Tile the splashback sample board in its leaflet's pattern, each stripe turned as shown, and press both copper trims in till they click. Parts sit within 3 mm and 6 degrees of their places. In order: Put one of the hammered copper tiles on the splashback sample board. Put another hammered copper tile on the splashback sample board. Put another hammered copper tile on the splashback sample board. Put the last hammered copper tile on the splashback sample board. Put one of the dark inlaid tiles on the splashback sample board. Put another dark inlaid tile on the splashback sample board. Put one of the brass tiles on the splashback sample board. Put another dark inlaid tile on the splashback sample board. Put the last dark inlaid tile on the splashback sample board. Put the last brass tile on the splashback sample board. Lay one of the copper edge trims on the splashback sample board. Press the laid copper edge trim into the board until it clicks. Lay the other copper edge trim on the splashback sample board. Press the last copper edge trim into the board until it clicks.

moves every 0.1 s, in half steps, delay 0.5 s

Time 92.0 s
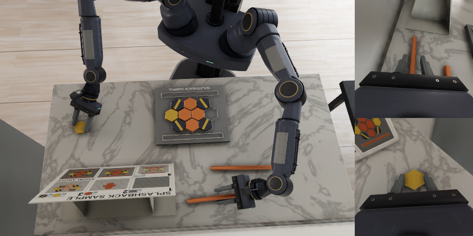C568 R402771350465562430411500545049e422687454 L538762282422562490487500599033e600715364

R566432510500492500500
R589452511500490500500e522464519
R604476513500488500500e510482513
R608492513500488500500
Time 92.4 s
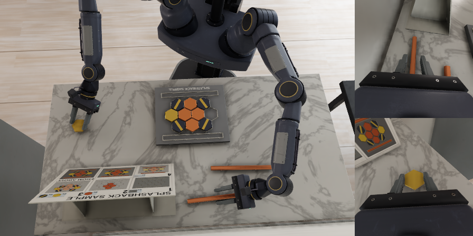C568 R402763350465562430410500545049e424682455 L538762282422562490487500599033e600715364

R612496513500486500500
R612498513498486499500
R612498513498488499500
R610500514500488500500
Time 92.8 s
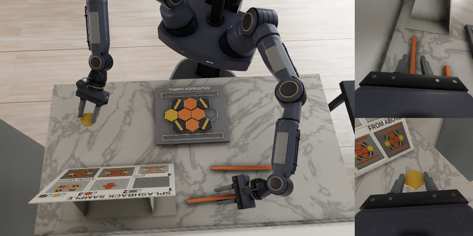C568 R417751352469562428408500539049e431670459 L538763282422562490487500599033e600715364

R610500514500486500500
R610498514500486500500
R610498514500488500500
R608500513500488500500
